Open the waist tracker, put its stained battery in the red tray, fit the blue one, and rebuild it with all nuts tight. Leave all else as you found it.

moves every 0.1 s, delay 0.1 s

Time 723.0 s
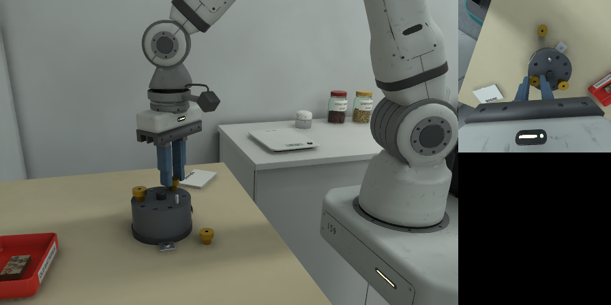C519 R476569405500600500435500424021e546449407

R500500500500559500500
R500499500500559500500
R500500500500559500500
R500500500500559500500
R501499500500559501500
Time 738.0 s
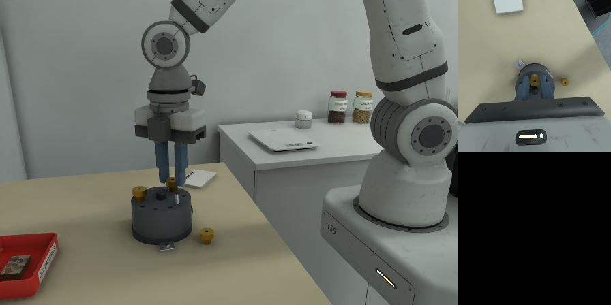C519 R476569405500600500592500462022e546449407

R500500500499510500500
R500500500499512500500
R500500500500510500500
R500500500500506500500
R500500500500503500500
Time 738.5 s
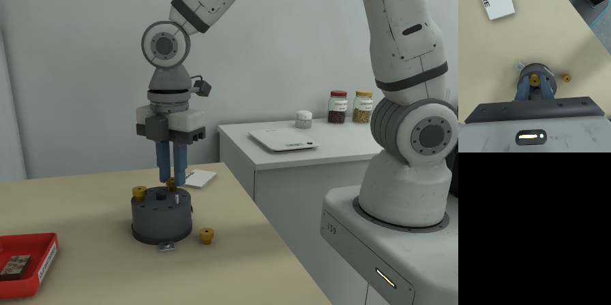C519 R476569405500600500586500449022e546449408

hold
hold
R500500500500501500511
hold
hold
hold
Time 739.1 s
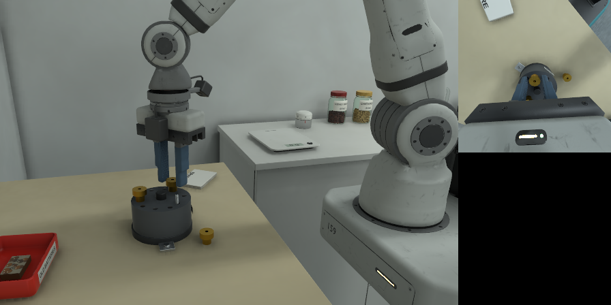C519 R476569405500600500585500447033e546449408

R500494500
R500485500
R501475499500495500500
R503465497500485500500
R508463491500471500500
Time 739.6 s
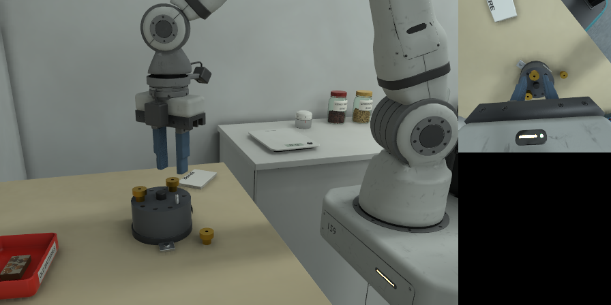C519 R476561405500600500588500452033e550448408

R516467482500459500500
R522479474500452500500
R526495470500450500500
R524513472500450500500
R518529478500450500500
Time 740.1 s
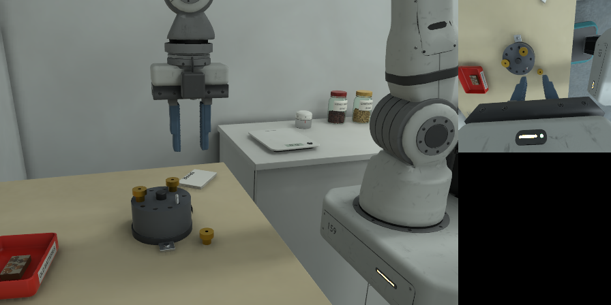C519 R487550393499600500595501532033e565444406

R512539485500450499500
R507542491500450499500
R504540495500450500500
R503534498500450500500
R502526499500455500500
